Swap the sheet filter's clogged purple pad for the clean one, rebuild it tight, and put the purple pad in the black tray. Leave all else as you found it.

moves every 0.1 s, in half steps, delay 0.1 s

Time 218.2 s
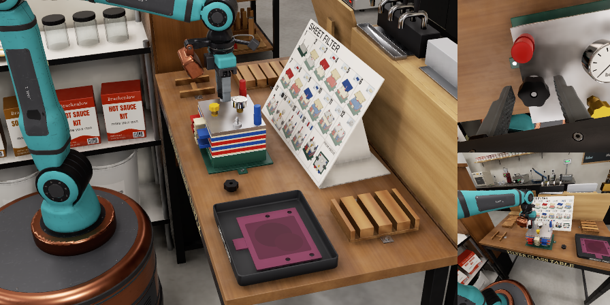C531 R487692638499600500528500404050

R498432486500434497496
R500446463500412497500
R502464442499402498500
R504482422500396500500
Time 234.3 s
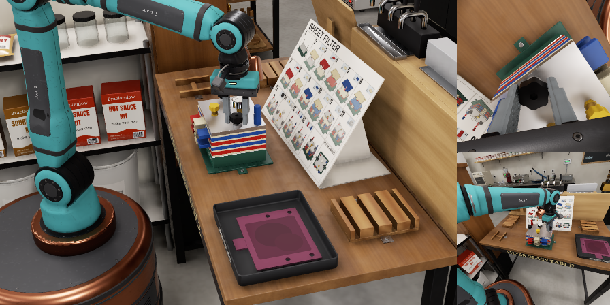C531 R496693601500600500405500532033

R497498503501646502500
R497498503502646499500
R498498501502646499500
R498498501502644499500
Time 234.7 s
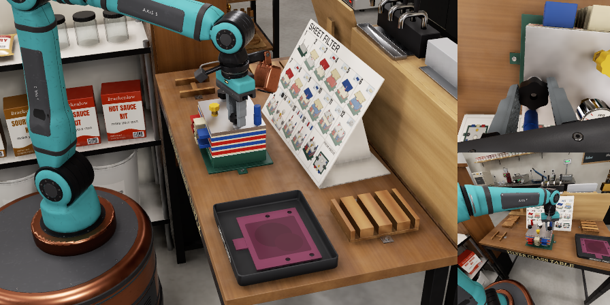C531 R496693601500600500459501591033

R498498501502644499500
R498498501502644499500
R498498501502644499500
R498498501502644499500
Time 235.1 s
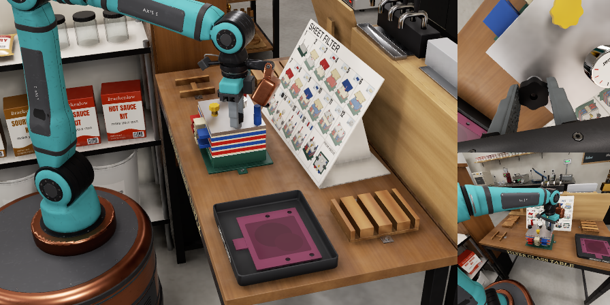C531 R496693601500600499539501592033

R498498501502644499500
R498498501502642499500
R498498501502642499500
R498498501502642499500
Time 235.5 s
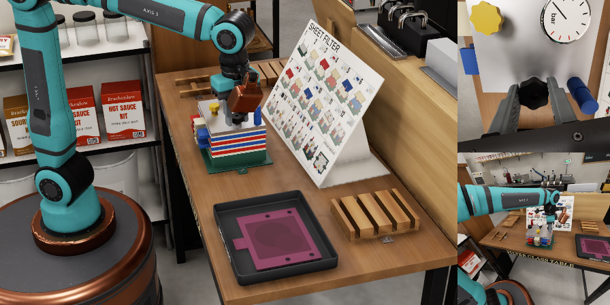C531 R496693601500600500594500535033

R498498501502644499500
R498498501502644499500
R498498501502644499500
R498498501500642500500
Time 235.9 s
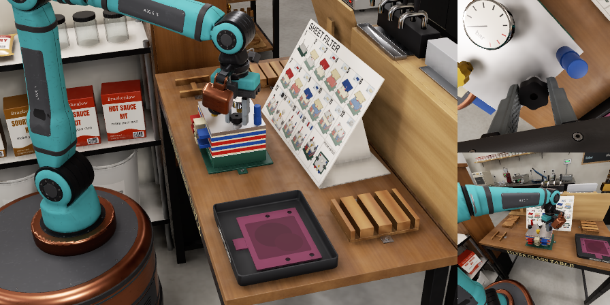C531 R496693601500600500589500455033

R498498501500642500500
R498498501500642500500
R498498501500642500500
R498498501500622500511
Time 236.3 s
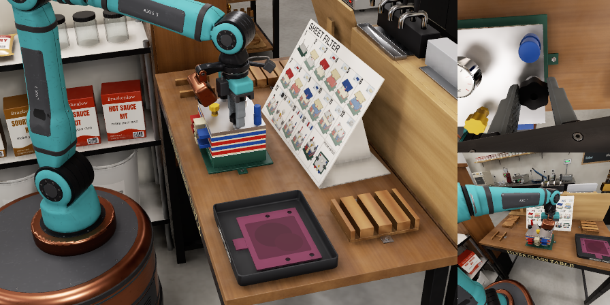C531 R496693601500600500529500404033

R498498501500580500500
hold
hold
R496496501499482498500
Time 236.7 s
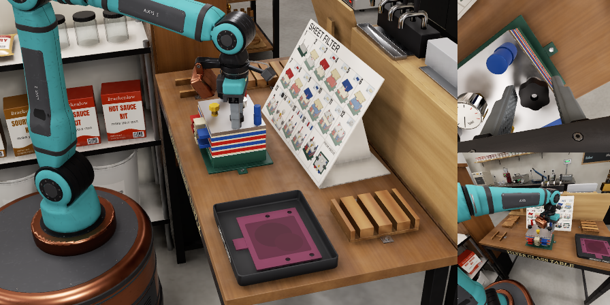C531 R496693601500600500485500401044

R496496501499438498500
R496496501499396498500
R497498500500370500500
R498498501500362500500
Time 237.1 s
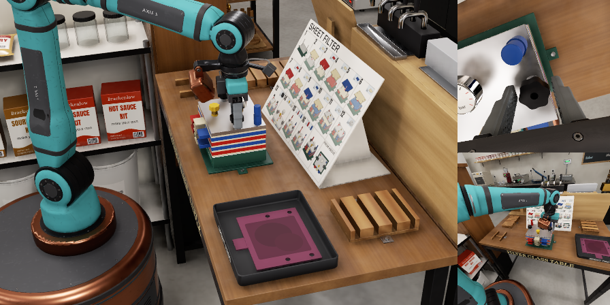C531 R496693601500600500521500402044

R498498501500358500500
R498498501500358500500
R497498500499358498500
R497498500499358498500
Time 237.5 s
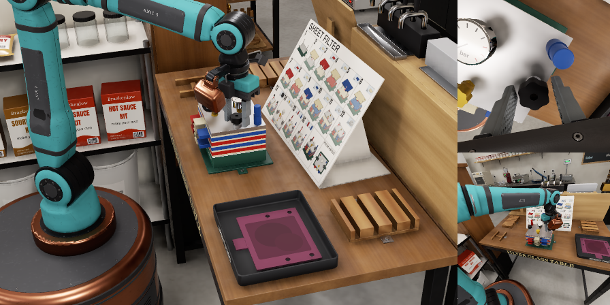C531 R496693601500600500585500447044

R496496501499358498500
R497496503499356498500
R498496501499356498500
R498498501500358500500
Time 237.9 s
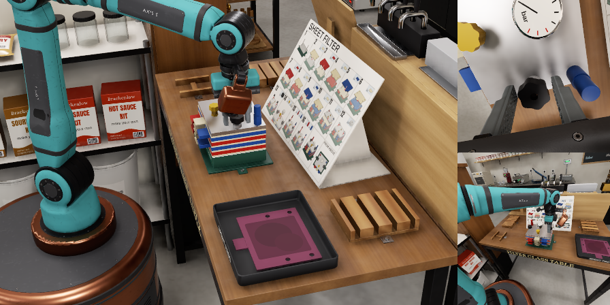C531 R496693601500600500597500526044

R497498500500358500500
R497498500500358500500
R497496500499358498500
R497496503500358497500
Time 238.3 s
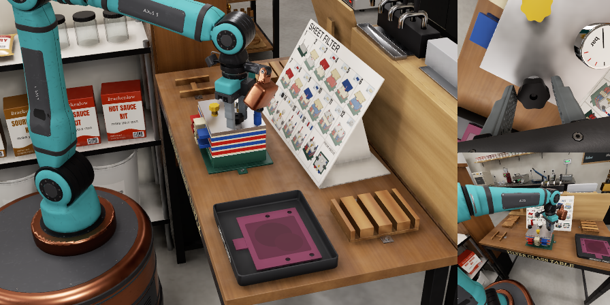C531 R496693601500600500547500588044

R497496503502358499500
R498498501500356500500
R497498500500356500500
R497498500500358500500
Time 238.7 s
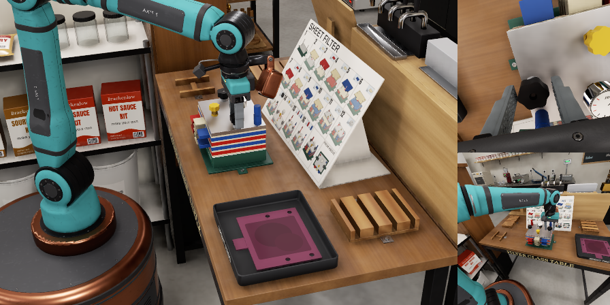C531 R496693601500600500468500595044

R497496500500358500500
R498496501500358500500
R498498501500358500500
R498498501500358500500
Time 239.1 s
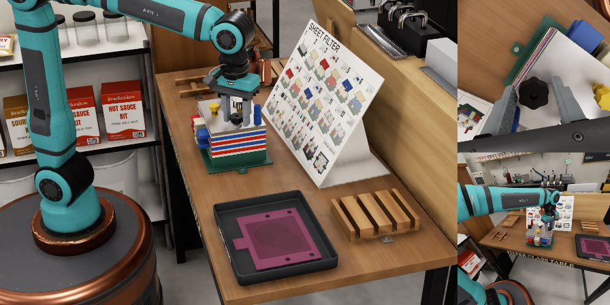C531 R496693601500600500409500542044

R497498500500358500500
R497496500500356500500
R498496501500356500500
R498498501500360500460
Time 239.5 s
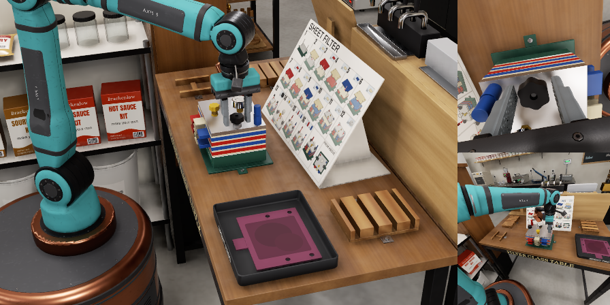C531 R496693601500600500407500462044

R497498503500394500460
R497498503500440500460
R497498503500476500500
hold
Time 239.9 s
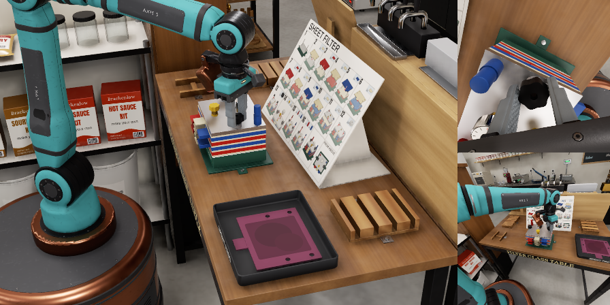C531 R496693601500600500441500419034

hold
hold
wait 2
R497498503500546500500
R497498503500590500500
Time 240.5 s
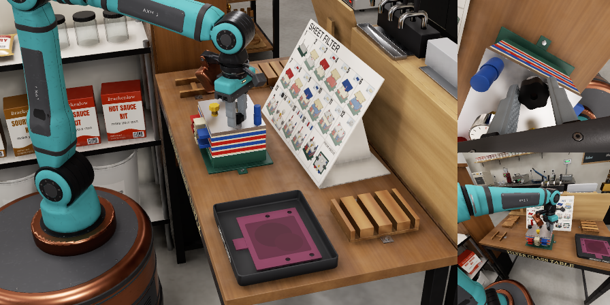C531 R496693601500600500442500419034

R497498503500626500500
R497498503500640500500
R497498503500644500500
R497498503500644500500
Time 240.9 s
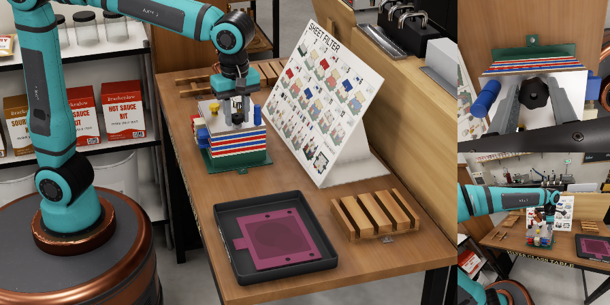C531 R496693601500600500404500472034

R497498503500644500500
R497498503500646500500
R497498503502646499500
R498498501502646499500
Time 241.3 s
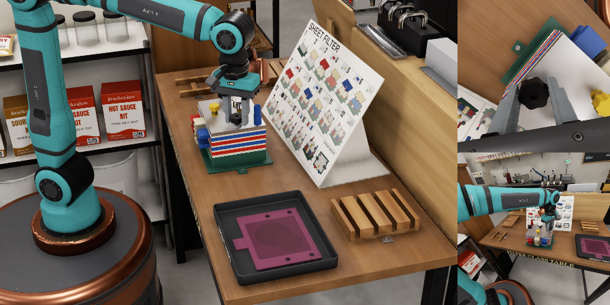C531 R496693601500600500414500551034

R498498501502646499500
R498498501502646499500
R498498501502644499500
R498498501502642499500
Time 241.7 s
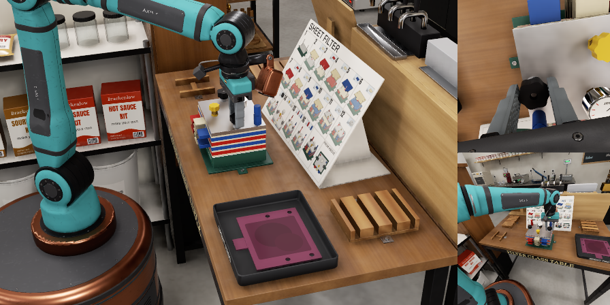C531 R496693601500600500479500598034

R498498501502642499500
R498498501502642499500
R498498501502644499500
R498498501502644499500
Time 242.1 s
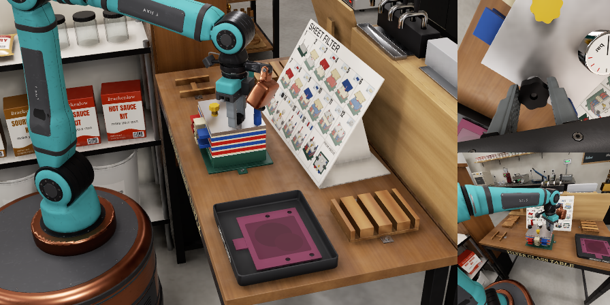C531 R496693601500600500557500582034

R498498501502642499500
R498498501502642499500
R498498501502642499500
R498498501502642499500
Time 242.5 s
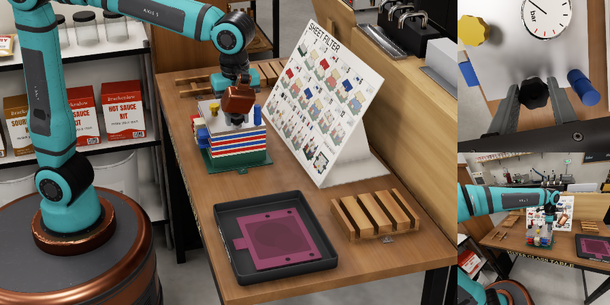C531 R496693601500600500599500515034

R498498501502642499500
R498498501502644499500
R498498501502644499500
R498498501500644500500
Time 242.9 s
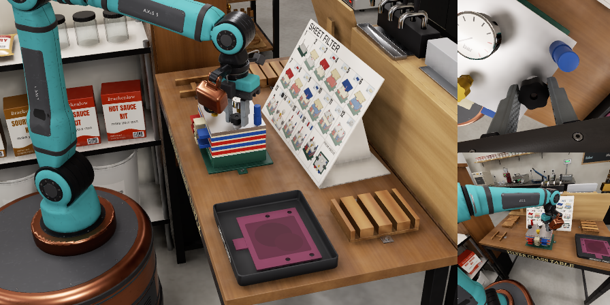C531 R496693601500600500578500438034

R498498501500642500500
R498498501500642500500
R498498501500622500510
R498498501500580500500
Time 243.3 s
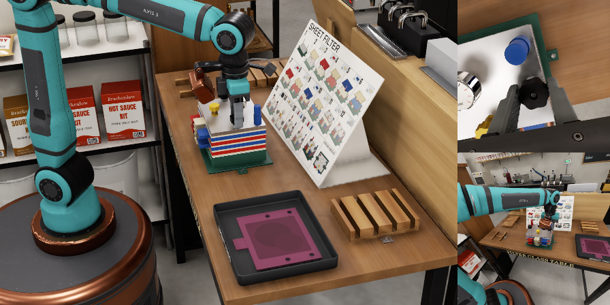C531 R496693601500600500509500400034

hold
R496498501
R496498501500482500500
R496498501500436500500
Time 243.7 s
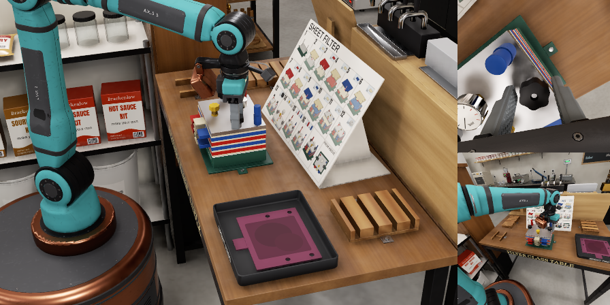C531 R496693601500600500484500401044

R498498501499396498500
R498498501499370498500
R498496501499362498500
R497496500500358500500
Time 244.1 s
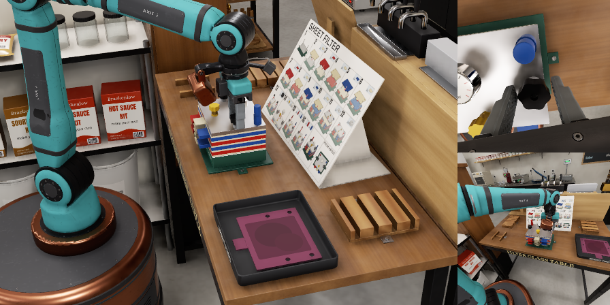C531 R496693601500600500540500408044

R497496500500358500500
R497498500500358500500
R497498503499358498500
R497498503499356498500
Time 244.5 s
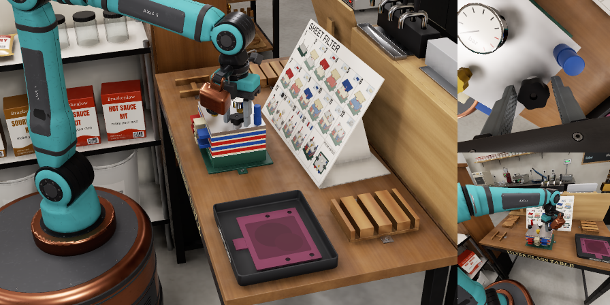C531 R496693601500600500594500466044

R497496503499356498500
R497496500499356498500
R497496500500358500500
R497498500500358500500
